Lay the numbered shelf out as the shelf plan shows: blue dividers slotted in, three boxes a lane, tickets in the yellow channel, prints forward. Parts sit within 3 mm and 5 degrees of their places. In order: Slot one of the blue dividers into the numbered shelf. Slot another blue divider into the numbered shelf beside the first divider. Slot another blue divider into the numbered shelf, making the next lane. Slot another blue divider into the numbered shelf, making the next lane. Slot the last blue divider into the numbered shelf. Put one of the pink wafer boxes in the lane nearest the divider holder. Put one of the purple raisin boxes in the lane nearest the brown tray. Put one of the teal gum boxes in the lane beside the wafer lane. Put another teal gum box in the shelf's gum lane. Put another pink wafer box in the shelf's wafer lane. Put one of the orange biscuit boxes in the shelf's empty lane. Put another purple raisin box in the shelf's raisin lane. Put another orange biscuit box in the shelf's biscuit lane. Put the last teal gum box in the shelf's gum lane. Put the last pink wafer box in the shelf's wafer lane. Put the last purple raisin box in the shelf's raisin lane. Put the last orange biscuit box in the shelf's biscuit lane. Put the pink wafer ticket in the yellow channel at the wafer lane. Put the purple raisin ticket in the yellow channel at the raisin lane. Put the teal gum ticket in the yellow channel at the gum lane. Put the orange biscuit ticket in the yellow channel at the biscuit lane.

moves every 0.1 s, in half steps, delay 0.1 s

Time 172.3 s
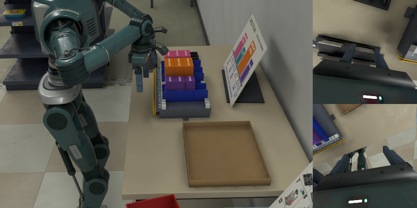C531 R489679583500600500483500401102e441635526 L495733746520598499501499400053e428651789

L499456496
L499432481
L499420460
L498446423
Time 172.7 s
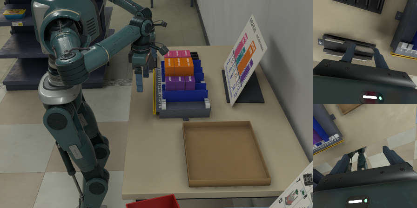C531 R489679583500600500483500401102e441635526 L495722743521598499501499400054e427649790

L499482389e577514471
L501498374e595522459
L501500374e598530445
L498502377e596530434
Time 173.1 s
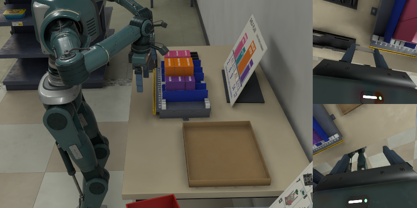C531 R489679583500600500483500401102e441635526 L495717719521598500501500400053e441651784

L498504387500500500500e586528431
L499516421e559524445
L499526457
L500518483
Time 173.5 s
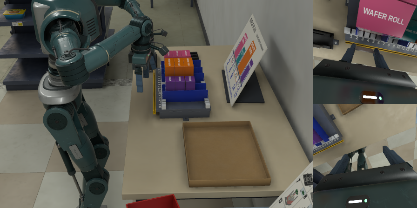C531 R489679583500600500483500401102e441635526 L495719699520598500501500400053e459657771

hold
hold
hold
L500506500
L500514500
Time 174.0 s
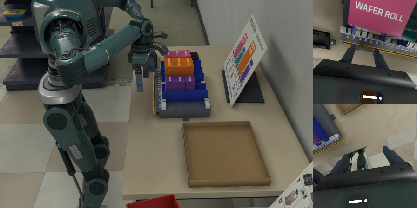C531 R489679583500600500483500401102e441635526 L495721697520598500501499400053e461658769

L500516500
L498514501
L500514500
L501516502
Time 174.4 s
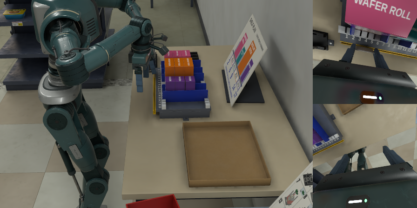C531 R489679583500600500483500401102e441635526 L495724697520598500501499400053e460660769

L500516500499496498500
L500516500499494498500
L500510500500496500500
hold
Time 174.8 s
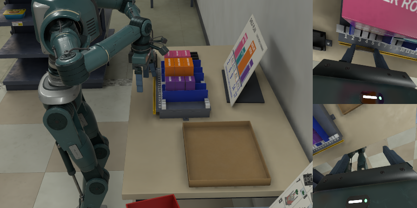C531 R489679583500600500483500401102e441635526 L495727697521598500503499400053e460662768

hold
L500500500500498500510
L500500500500498500506
hold
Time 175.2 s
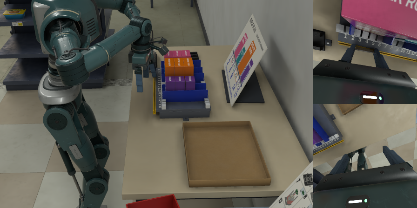C531 R489679583500600500483500401102e441635526 L495728697521598500505499400059e460662768

hold
L500490500
L500474500
L496462515
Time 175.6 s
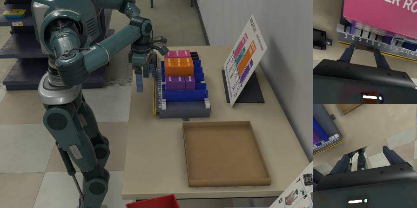C531 R489679583500600500483500401102e441635526 L495726697521598500505499400059e460662768

L488462547500502500500
L481474578
L475488602
L471498614499502503500e398460567
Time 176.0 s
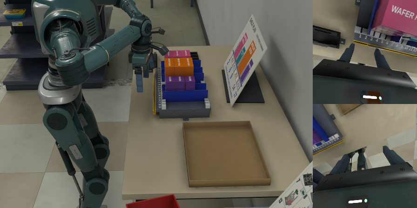C531 R489679583500600500483500401102e441635526 L492719710521598500504499400059e452657776

L473500616
L474502615501502502500
L474504610
L479510590
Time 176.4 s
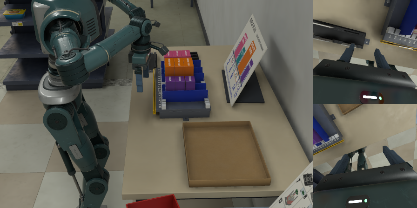C531 R489679583500600500483500401102e441635526 L486719735520598500502499400059e429648789

L487522555
L494524526
L500512510
hold
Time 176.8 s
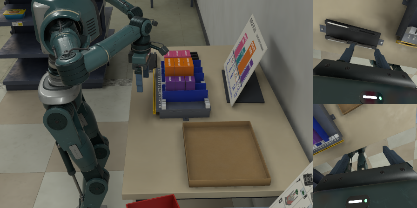C531 R489679583500600500483500401102e441635526 L483723746520598500502499400059e417645792

hold
L501512497500502500500
L501526497499504498500
L499534498
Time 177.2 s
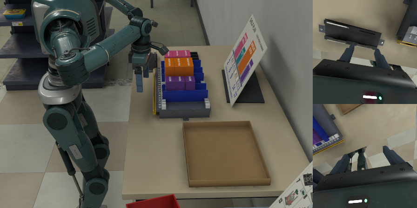C531 R489679583500600500483500401102e441635526 L483725746520598500501499400059e418646792

L500534500
L500530500
L500524500
L500514500
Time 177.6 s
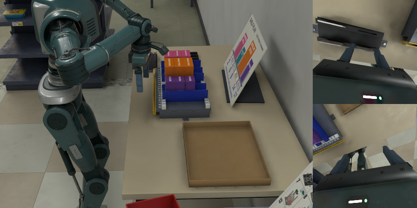C531 R489679583500600500483500401102e441635526 L483732746520598499501499400059e419648791

hold
hold
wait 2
L500500500500500500491
hold
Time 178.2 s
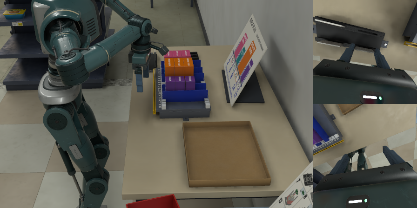C531 R489679583500600500483500401102e441635526 L483733746520598499501499400059e420649791

hold
hold
L500496500
L500480500
L500456500
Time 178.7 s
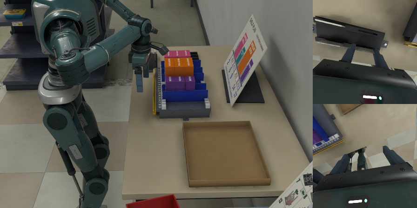C531 R489679583500600500483500401102e441635526 L483733746520598499501499400053e420648791

L499424498
L499404488
L505424451
L510458408e574508488
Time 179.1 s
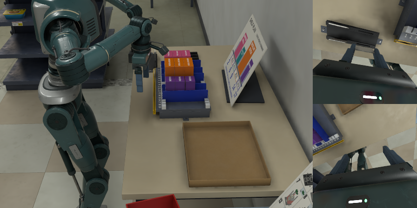C531 R489679583500600500483500401102e441635526 L483718745521598499501499400053e416644792

L516484385
L516494378
L515500376
L515500376
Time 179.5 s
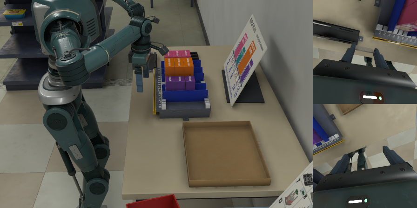C531 R489679583500600500483500401102e441635526 L486712722520598499501499400053e437648787

L516500375
L515500376
L515500376e593520395
L515500376e582516386
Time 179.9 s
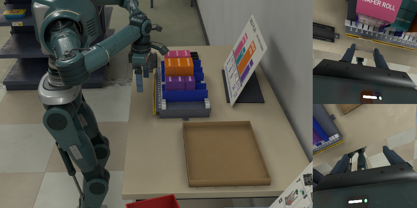C531 R489679583500600500483500401102e441635526 L489712694520598499501499400053e462656768

L516500378e568516383
L515500376e557510381
L515498376
L514502379
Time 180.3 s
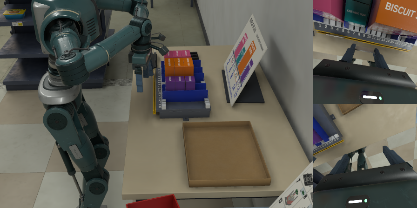C531 R489679583500600500483500401102e441635526 L492712667520598499501499400053e478659743

L512512387
L511524403
L508536441
L504542481
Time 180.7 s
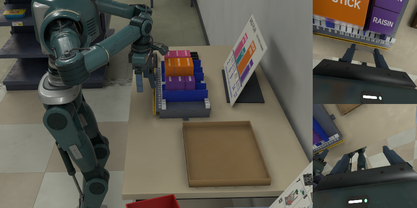C531 R489679583500600500483500401102e441635526 L495715642520598500501499400053e483661718

L501528502
L502510503
hold
hold
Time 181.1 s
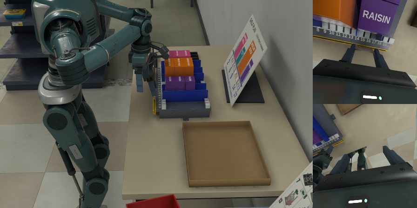C531 R489679583500600500484500401102e441635526 L495720640520598499501499400053e482664716

L498506501
L497514499
L499516498e501500497
L500516500
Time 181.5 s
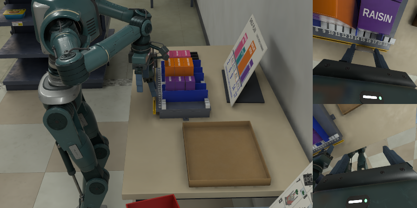C531 R489679583500600500483500401102e441635526 L495722640520598499501499400053e481665716

L500514500
L500516500
L500516500500496500500
L500516500500492500500
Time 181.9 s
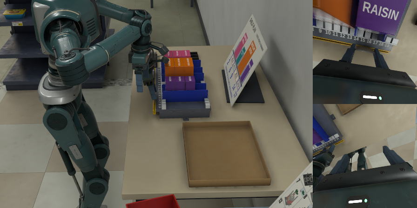C531 R489679583500600500483500401102e441635526 L495725640520598499501499400053e481666716

L500510500
hold
hold
L498502501501500502510
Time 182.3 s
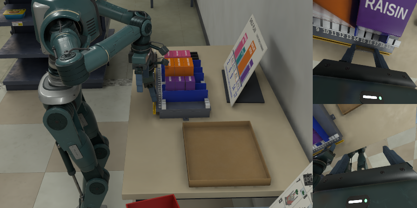C531 R489679583500600500483500401102e441635526 L495727640520598500504499400053e481667715

L498502501501500502505
hold
hold
L500490500
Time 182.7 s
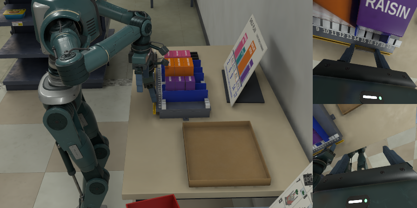C531 R489679583500600500483500401102e441635526 L495728640520598500504499400058e481667715

L500472500
L499462516
L496462547
L494472579
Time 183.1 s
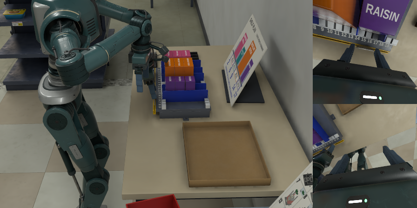C531 R489679583500600500483500401102e441635526 L495723641520598500504499400058e481665717

L492488605e488486603
L488498617e477486615
L488500620e464488617
L488502620e453488615
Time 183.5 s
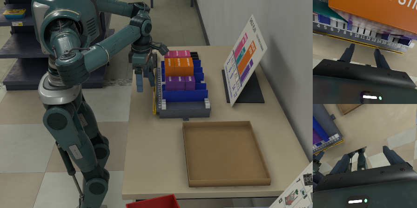C531 R489679583500600500483500401102e441635526 L493719662520598500504499400058e479662738

L488502620e443482612
L489500619e433480607
L489500619500502500500e422472602
L488500620
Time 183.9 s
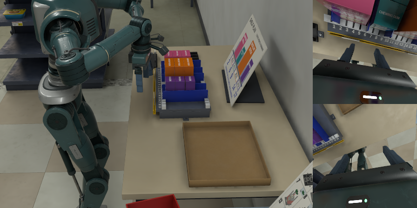C531 R489679583500600500483500401102e441635526 L491719689520598500504499400058e466659763

L488500620
L488500620503500501500
L488500617
L488500620
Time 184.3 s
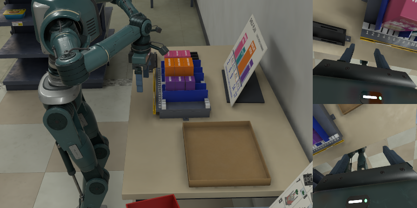C531 R489679583500600500483500401102e441635526 L488719715520598500503499400058e444652782

L488502620
L489500619500502500500
L489500619
L488502617
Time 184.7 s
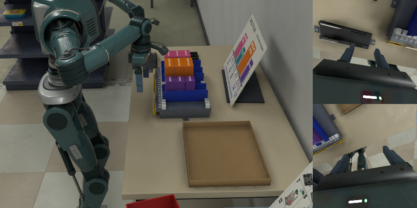C531 R489679583500600500483500401102e441635526 L486719742520598500502499400058e421645791

L489504612
L492510591
L496522554
L498524526
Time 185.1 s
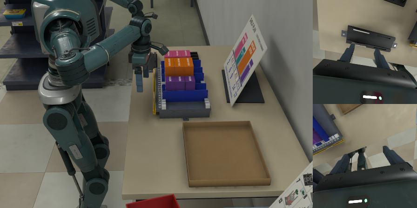C531 R489679583500600500483500401102e441635526 L483720765520598500502499400058e407641793

L500514510
hold
hold
hold
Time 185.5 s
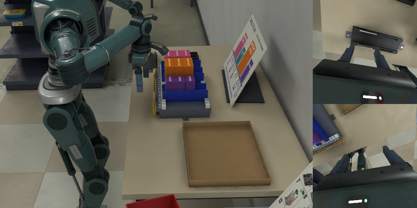C531 R489679583500600500483500401102e441635526 L483724769520598500502500400058e406641793

hold
hold
L501498497
hold
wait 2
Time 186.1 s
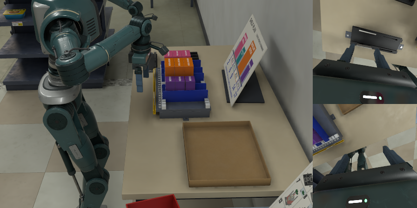C531 R489679583500600500483500401102e441635526 L483723768520598500502500400058e406641793

L501514502
L501526502
L502532499498502501500
L502532499
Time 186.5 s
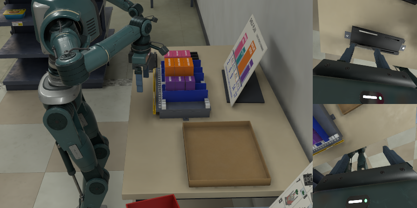C531 R489679583500600500483500401102e441635526 L483727769520598500502500400058e408641793

L501530502
L498526501
L500514500
L500504500
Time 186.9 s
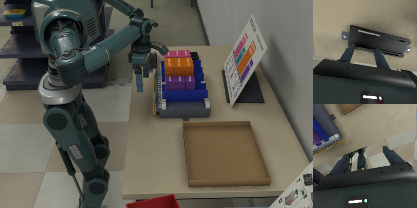C531 R489679583500600500483500401102e441635526 L483733769520598499501499400058e410643792

hold
hold
L500500500500500500492
hold
hold
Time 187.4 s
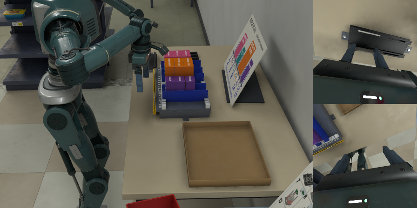C531 R489679583500600500483500401102e441635526 L483733769520598499501499400054e410643792

hold
L500490500
L499470498
L499442498
L499412498
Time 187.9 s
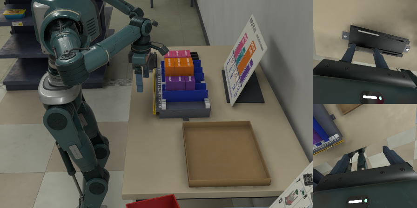C531 R489679583500600500483500401102e441635526 L483730769520598499501499400053e409643793

L502412474
L509440431
L515470398
L517490384e578516497
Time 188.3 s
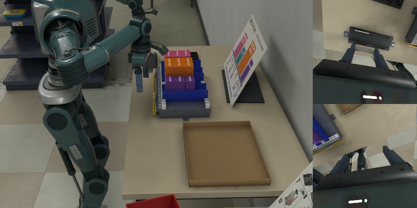C531 R489679583500600500483500401102e441635526 L484714762520598499501499400053e407640793

L518498381
L518498381
L515502381
L516500382
